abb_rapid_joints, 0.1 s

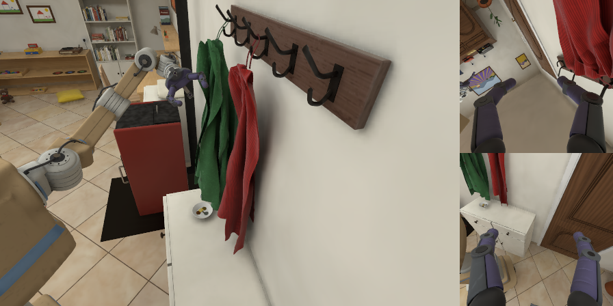R joints 77 74 -17 131 -71 31 -165, 331 -226 1498, 46 75 -47, 88 -46 12, 126, tips 0 -74 146, 0 74 147. L joints 71 115 -25 70 -70 68 -51, 255 579 1632, 84 -54 -3, 49 74 46, 71, tips 0 45 147, 0 -43 147. Torso joints 751. Camera 659 78 1900, -39 70 -60, 87 50 2
T_ROB_R: MoveAbsJ [77.5,73.8,-16.7,131.4,-71.1,31.2,-165.1], vmax, fine, tool0;
T_ROB_R: g_MoveTo 126.1;
T_ROB_R: Set_thumb [0.0,-74.4,146.1];
T_ROB_R: Set_index [0.0,73.6,146.7];
T_ROB_L: MoveAbsJ [71.1,115.0,-25.5,70.2,-69.6,68.0,-50.7], vmax, fine, tool0;
T_ROB_L: g_MoveTo 71.4;
T_ROB_L: Set_thumb [0.0,44.5,146.6];
T_ROB_L: Set_index [0.0,-43.5,146.7];
Set_torso [751.4];

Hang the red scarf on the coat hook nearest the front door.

T_ROB_R: MoveAbsJ [77.4,73.9,-16.6,131.5,-71.1,31.2,-165.2], vmax, fine, tool0;
T_ROB_L: MoveAbsJ [54.6,120.0,-19.9,58.2,-62.0,73.8,-41.3], vmax, fine, tool0;
T_ROB_L: g_MoveTo 71.8;
T_ROB_L: Set_index [0.0,-43.4,146.9];
